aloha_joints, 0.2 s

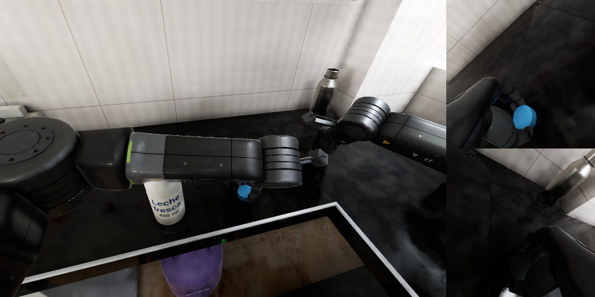R joints 112 78 -101 109 -119 75 -116, 500 -447 22, 0 0 -100, 87 -50 0, 41, tips 16 18 124, 21 74 126, 3 75 126, -12 67 122, -27 69 109. L joints 108 -12 -93 89 64 -92 102, 429 -180 19, 0 0 -100, -100 0 0, 34, tips 15 -23 124, 21 -72 126, 3 -72 125, -12 -65 122, -28 -67 109. Torso joints 210. Camera 143 -27 407, 75 -22 -62, -26 -96 3
[1.876, -0.205, -1.629, 1.560, 1.114, -1.608, 1.772, 0.35, 0.015, -0.023, 0.124, 0.021, -0.072, 0.126, 0.003, -0.072, 0.125, -0.012, -0.065, 0.122, -0.028, -0.067, 0.109, 1.963, 1.368, -1.762, 1.898, -2.070, 1.307, -2.028, 0.43, 0.016, 0.018, 0.124, 0.021, 0.074, 0.126, 0.003, 0.075, 0.126, -0.012, 0.067, 0.122, -0.027, 0.069, 0.109, 0.210]

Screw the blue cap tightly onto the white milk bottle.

[1.922, -0.193, -1.570, 1.555, 1.155, -1.646, 1.734, 0.20, 0.017, -0.050, 0.115, 0.020, -0.054, 0.121, 0.004, -0.062, 0.122, -0.012, -0.065, 0.122, -0.027, -0.067, 0.109, 1.990, 1.364, -1.736, 1.948, -2.047, 1.363, -2.018, 0.27, 0.018, 0.048, 0.116, 0.020, 0.054, 0.121, 0.004, 0.063, 0.122, -0.012, 0.067, 0.122, -0.027, 0.069, 0.109, 0.210]
